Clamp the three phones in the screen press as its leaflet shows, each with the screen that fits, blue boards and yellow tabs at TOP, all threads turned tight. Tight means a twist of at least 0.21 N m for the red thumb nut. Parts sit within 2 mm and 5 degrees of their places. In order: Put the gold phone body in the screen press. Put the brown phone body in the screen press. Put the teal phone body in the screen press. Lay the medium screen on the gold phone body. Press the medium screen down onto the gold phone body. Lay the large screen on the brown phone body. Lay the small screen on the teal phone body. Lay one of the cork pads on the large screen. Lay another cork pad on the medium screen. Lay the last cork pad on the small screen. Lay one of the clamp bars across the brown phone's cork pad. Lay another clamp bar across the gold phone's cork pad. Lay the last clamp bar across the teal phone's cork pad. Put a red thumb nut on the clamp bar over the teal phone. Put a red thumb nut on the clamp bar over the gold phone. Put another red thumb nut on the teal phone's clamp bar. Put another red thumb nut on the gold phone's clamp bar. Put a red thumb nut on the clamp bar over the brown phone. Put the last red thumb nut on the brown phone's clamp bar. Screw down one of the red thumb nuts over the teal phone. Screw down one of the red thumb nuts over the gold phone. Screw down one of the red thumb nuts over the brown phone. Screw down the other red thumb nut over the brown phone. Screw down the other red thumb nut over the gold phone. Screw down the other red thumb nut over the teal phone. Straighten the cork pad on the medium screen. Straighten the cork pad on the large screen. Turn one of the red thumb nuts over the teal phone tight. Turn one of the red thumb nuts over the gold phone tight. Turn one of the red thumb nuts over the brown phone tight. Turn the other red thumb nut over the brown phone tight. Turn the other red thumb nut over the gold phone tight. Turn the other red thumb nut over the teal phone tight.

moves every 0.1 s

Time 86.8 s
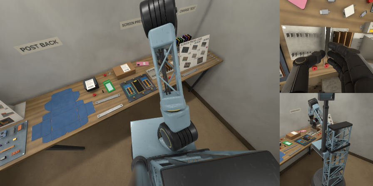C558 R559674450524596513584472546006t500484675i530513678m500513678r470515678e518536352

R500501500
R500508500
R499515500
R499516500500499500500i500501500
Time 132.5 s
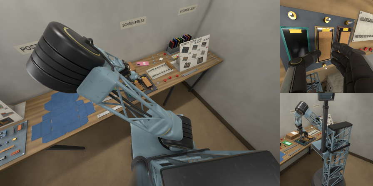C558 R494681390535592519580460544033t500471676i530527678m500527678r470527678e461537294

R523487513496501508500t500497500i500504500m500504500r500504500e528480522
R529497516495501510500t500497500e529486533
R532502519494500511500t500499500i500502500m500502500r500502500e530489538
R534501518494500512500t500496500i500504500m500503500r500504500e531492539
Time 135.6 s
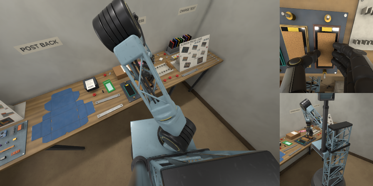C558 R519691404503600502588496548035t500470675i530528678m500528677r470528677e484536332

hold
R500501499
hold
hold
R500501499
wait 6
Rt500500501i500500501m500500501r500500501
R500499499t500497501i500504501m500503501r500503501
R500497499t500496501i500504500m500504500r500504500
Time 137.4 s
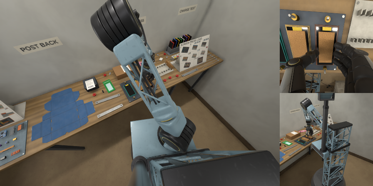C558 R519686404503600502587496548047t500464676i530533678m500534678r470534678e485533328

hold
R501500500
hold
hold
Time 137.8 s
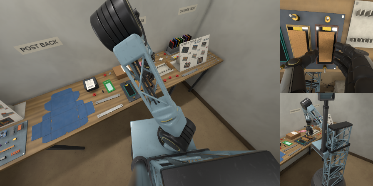C558 R519685404503600502587496548048t500463676i530534678m500534678r470534678e485533328

hold
hold
R500485500
R503472502t500502500i500498500m500498500r500498500e503489485
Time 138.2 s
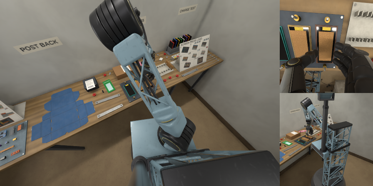C558 R520681404503600502588496548048t500463676i530534678m500534678r470534678e486532326

R517475514500500499500t500503500m500499500r500499500e505496498
R532487530501500498500t500504499i500498499m500498499r500498499e507506517
R540495539501500498500t500503500i500497500m500498500r500497500e509512529
R542498538501500497500i500499500m500499500r500499500
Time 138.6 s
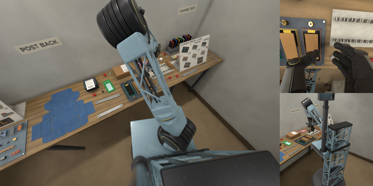C558 R533676417506600503587494548042t500467676i530531678m500532678r470532678e488533331

R542500538502500497500t500503499i500498500m500499500r500499500
R542501538502500497500t500502500i500498500m500498500r500498500
R542500538502500497500t500505500i500495500m500496500r500495500
R541499538502500497500i500495500m500496500e515519530
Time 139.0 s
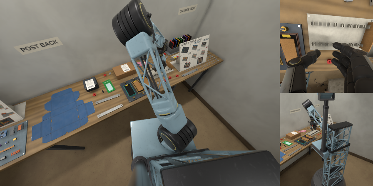C558 R550676431509599505587490548038t500469676i530529678m500530678r470530678e495540346

R541500538502500497500t500504500i500495500m500496500r500496500e515520529
R542500538503500497500t500504500i500495500m500496500r500496500e518520529
R542500538503500497500t500504500i500495500m500496500r500496500e520520528
R541500538502500497500t500504500i500495500m500496500r500496500e522521528
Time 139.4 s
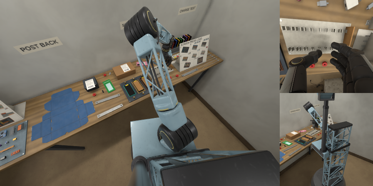C558 R568676448513599507587485548028t500474676i530523678m500525678r470524678e503550359

R541500538502500497500t500504500i500495500m500496500r500496500e523522527
R540501536503500497500t500504500i500495500m500496500r500496500e523523526
R533505530t500504500i500497500m500496500r500496500e520521521
R523508522502499498500t500504500m500496500r500496500
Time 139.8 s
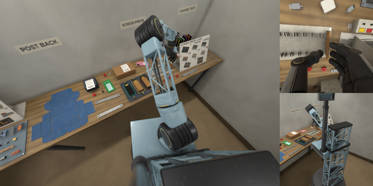C558 R586677464517598509586481547018t500479675i530517678m500520678r470519678e513560370

R511507511m500496500
R503502503i500498500m500499500r500499500
Ri500499500r500499500
hold
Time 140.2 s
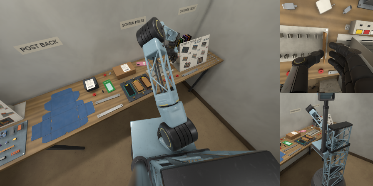C558 R588679466518598510585480548014t500481675i530516678m500518678r470517678e515562373

Rt500503499i500499500m500498500r500498500
Rt500499500i500501500m500501500r500501500
Rt500502500i500499500m500499500r500499500
Rt500499501i500501500m500499500r500500501
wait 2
R500509499500501500500r500500499
R500518498r500500499
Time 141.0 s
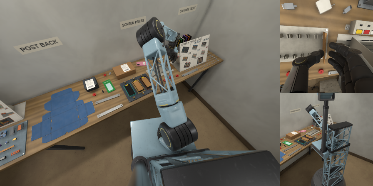C558 R588680466518598510586479547012t500481676i530517678m500517678r470517679e515563373

R500518498
R500513499
R500511499
R500511500t500502500i500498500m500499500r500499500
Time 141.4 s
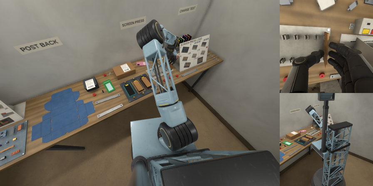C558 R588687466518598510586479547012t500481676i530517678m500517678r470517678e515566374

R501506500t500505500i500495500m500496500r500496500
Rt500505500
Rt500505500i500495500m500496500r500496500
Rt500505500i500495500m500496500r500496500
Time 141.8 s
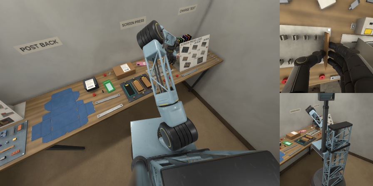C558 R588688466518598510586479547004t500485676i530512678m500513678r470513678e515566375

Rt500501500i500499500m500496500r500496500
Rm500499500r500501500
Rt500506497i500496498m500499499r500498499
Rt500512495i500493497m500497498r500496498
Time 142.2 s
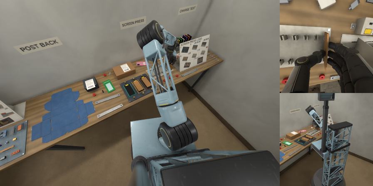C558 R588688466518598510586479547003t500486676i530512678m500512678r470512678e515566375

Rt500515493i500492497m500494497r500493497
R500500500i500492497
Rt500513494
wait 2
R500492500
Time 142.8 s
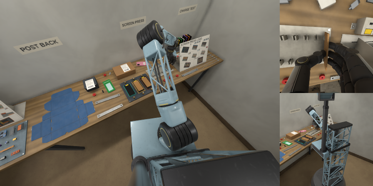C558 R588688466518598510586479547000t500488676i530511678m500511677r470511678e515566375

R500484500
R500477499
R497475497
R483481487501500499500e480484484
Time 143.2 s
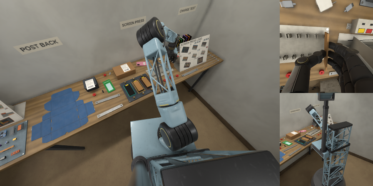C558 R588679465518598510586479547000t500488676i530511678m500511677r470511678e515561372

R467490475501500498500
R458496470501500497500
R458499468501500497500
R459501468501501497500
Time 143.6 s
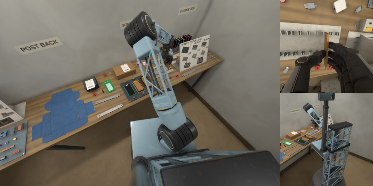C558 R572677453522597513585475547000t500488676i530511678m500511677r470511678e500553360

R458501468501501497500e462489468
R457501468501500497500e462492467
R457501468501500497500e463493466
R457501468501500497500e465494465
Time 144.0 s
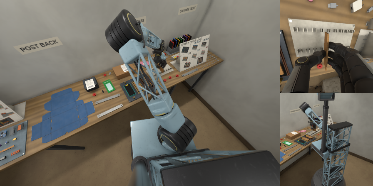C558 R553677440526595515584470545000t500488676i530511678m500511677r470511678e484548345

R458501468501500497500e466496464
R458501468500500497500e466498463
R458501468501500497500e467500461
R458502468501500497500e467502459
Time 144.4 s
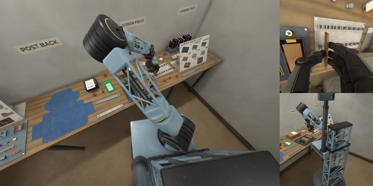C558 R535677426530594517582465545000t500488676i530511678m500511677r470511678e470546329

R458501468501500497500e468505458
R458501469501500497500
R458501469501500497500
R459501469
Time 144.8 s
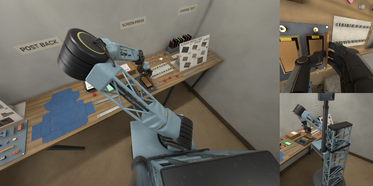C558 R517677412534592520581460544000t500488676i530511678m500511677r470511678e456548309

R459502469500500498500
R461503470500501498500
R462504471e480513460
R464504473500500499500e484511463
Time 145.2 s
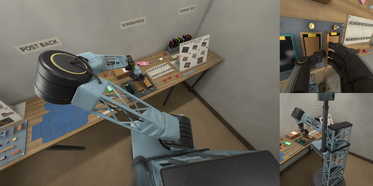C558 R499678399537591520580458543000t500488676i530511678m500511677r470511678e447552291

R466504474e488508466
R466505474e490507468
R466505474e492508469
R468504476e494507471
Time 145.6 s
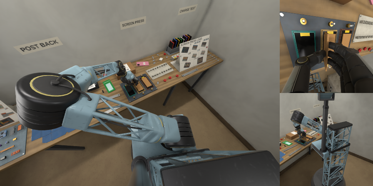C558 R484680387537590521579457543000t500488676i530511678m500511677r470511678e442556276

R473504479e495506475
R484502488e497503486
R495501496e500500496
R500500500e501499501
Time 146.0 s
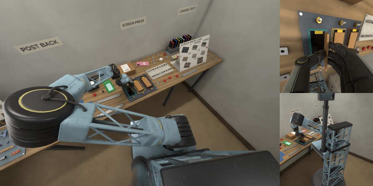C558 R476682382537590521579457543000t500488676i530511678m500511677r470511678e441558269

Re501499501
hold
hold
hold
R503504500
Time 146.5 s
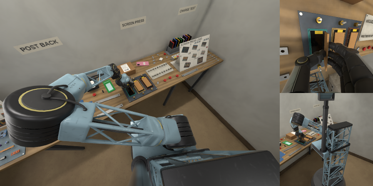C558 R476681382537591520580458543000t500488676i530511678m500511677r470511678e441558269

R506509501
R505509501
R502506500t500509496i500494497m500495498r500495498
R500503500t500503499i500498500m500498500r500498500
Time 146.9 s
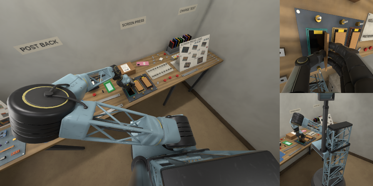C558 R478684382537591520580458543000t500488676i530511678m500511677r470511678e441559271

Rt500499500i500501500m500501500r500501500
hold
Rt500499500i500501500m500501500r500501500
Ri500501500m500501500r500501500
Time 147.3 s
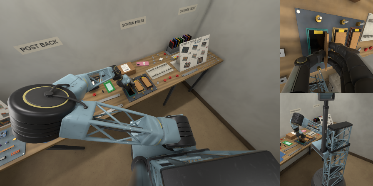C558 R478685382537591520580458543003t500486676i530512678m500513678r470513678e440559271

R501500500t500499500i500502500m500502500r500502500
hold
hold
Rt500498500r500499500
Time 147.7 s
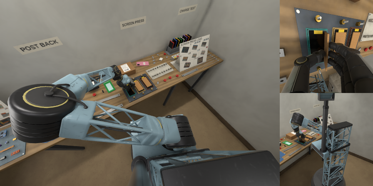C558 R478685382537591520580458543006t500485676i530514678m500514678r470515678e440559271

R500500499i500501500r500500499
R499500499t500496500i500503500m500503500r500503500
R497501498t500498500i500501500m500501501r500501501
R497502498t500496500i500504500m500504501r500504501
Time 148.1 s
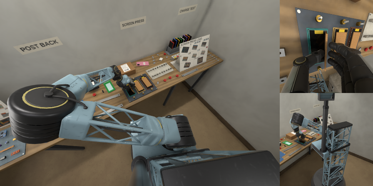C558 R477685381537591520580458543011t500482676i530516678m500516678r470516678e440559270

R497503498t500498500i500501500m500501500r500501500
R497503498t500495500i500505500m500504500r500504500
R497503498t500499500i500501500m500501500r500501500
R498503499t500497500i500504500m500504500r500504500
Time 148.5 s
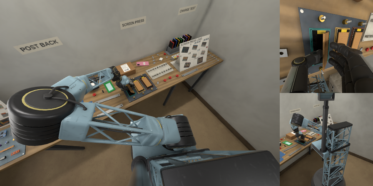C558 R476687380537591520580458543017t500479676i530519678m500519678r470519678e440560270

R498504499t500499500i500501500m500501500r500501500
R497505499t500496500i500504500m500504500r500504500
R495505498t500493500i500506500m500506500r500506500
R495504497r500506500
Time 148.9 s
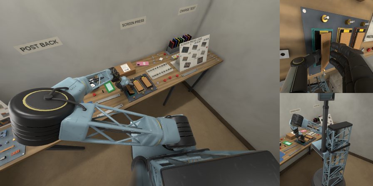C558 R474689380537591520579458543024t500475676i530523678m500523678r470522678e439561269

R495502496
R495501497t500497500
R495501498
R496501498
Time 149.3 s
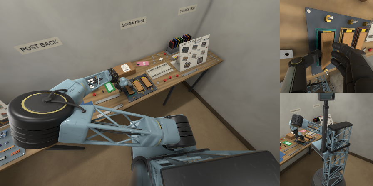C558 R472689378537591520580458543031t500472676i530526678m500526678r470526678e438562268

R497500498
R497499498
R497497499
R498493499
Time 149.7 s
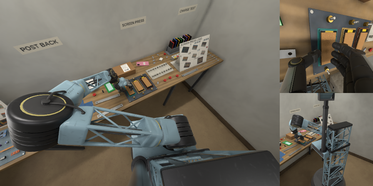C558 R471689378537591520580458543032t500471676i530526678m500526678r470526678e438562267

R500489499
R500487499e503495495
R500488499e503495495
R500492500e502497497
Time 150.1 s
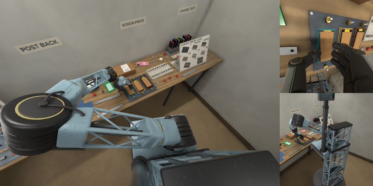C558 R470684377537591520580458543032t500471676i530526678m500526678r470526678e440560264

Re500500499
hold
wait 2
R500500500
hold
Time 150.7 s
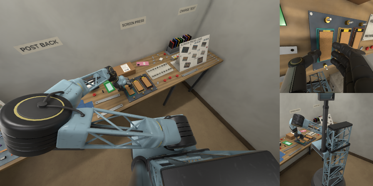C558 R470683377537591520580458543032t500471676i530526678m500526678r470526678e440560264

hold
R500492500
R500486500
R501489500
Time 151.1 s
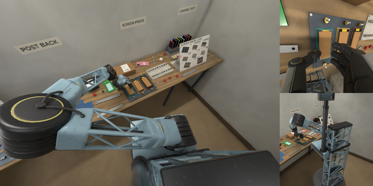C558 R470680377537591520580458543032t500471676i530526678m500526678r470526678e441558263

hold
hold
R500500500
Ri500501500m500501500r500501500
Rt500491503i500515503m500509502r500514503
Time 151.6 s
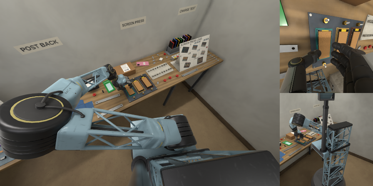C558 R470679378537591520580458543032t500471676i530526678m500526678r470527678e441558263

Rt500470507i500542504m500530506r500541504
Rt500449503i500573493m500544503r500574493
Rt500448498i500578479m500552497r500578479
Rt500461493i500556475m500537494r500556475
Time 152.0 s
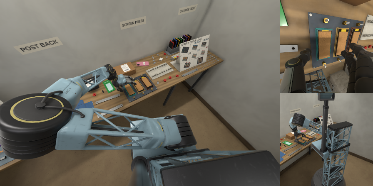C558 R470679378537591520580458543117t500429682i530596676m500570683r470596676e441558263

Rt500479494i500527483m500521495
Ri500511491r500512491
Rt500495498
R503500501500500501500t500499499m500499500
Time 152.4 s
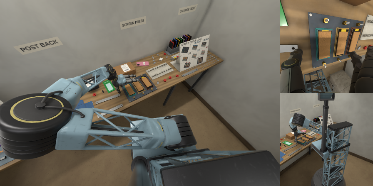C558 R470679378537591520580458543152t500409676i530623658m500590678r470624657e441558263

R517500506500504502500t500500501m500498501
R531500511501508503500t500505502i500497502m500491503r500497503
R538500514501509504500t500503500i500501500m500498500r500499500e505493526
R539500513501510504500t500503499m500498499e506493528
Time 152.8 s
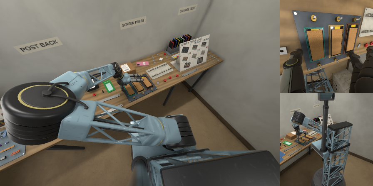C558 R481680381535592518585461535149t500412678i530622659m500584680r470624658e443555271

R538500514501510503500t500501498m500500498r500501499e507492530
R538500514501510503500t500502499m500498499e508492531
R539500514501509503500t500504499m500497499e509493532
R539500514501509503500t500504500m500496500e510493532
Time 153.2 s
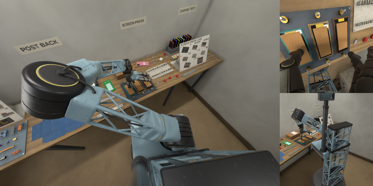C558 R498680387533593514591465522144t500415676i530624657m500582678r470622660e447551285

R539500514501510504500t500504500m500496500e512494533
R538500513501510504500t500505500m500495500e513494533
R538500513501510503500t500507500m500495500
R538500514501510503500t500504500m500496500
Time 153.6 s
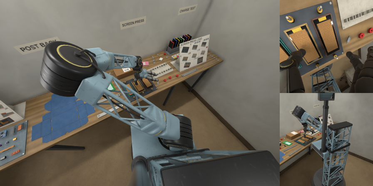C558 R515680393529595510595470507132t500421676i530624657m500576678r470622659e452548300

R539500514501510503500t500505500m500496500
R539500514502509503500t500507500m500496500
R538500514502509503500t500508500m500496500
R538500514501510503500t500508500m500495500e518500533
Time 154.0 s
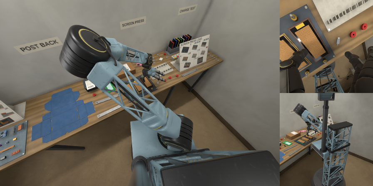C558 R532680399526596508596475492120t500428676i530624657m500572678r470622659e461546315

R538500514501510504500t500506500m500495500e519501533
R539500513501510504500t500506500m500494500
R539500513501510503500t500506500m500495500
R539500514501509503500t500506500m500495500
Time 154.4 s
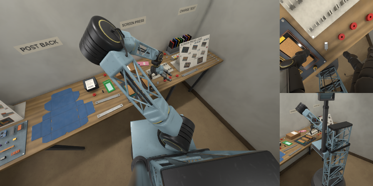C558 R548680405521598506595481477107t500435676i530624657m500565678r470622659e470546329

R538500514501509503500t500506500m500495500
R539500513502510503500t500506500m500495500e524504530
R538500513502510503500t500505499m500495500e524505529
R538500513501510504500t500506499m500495500e526506529
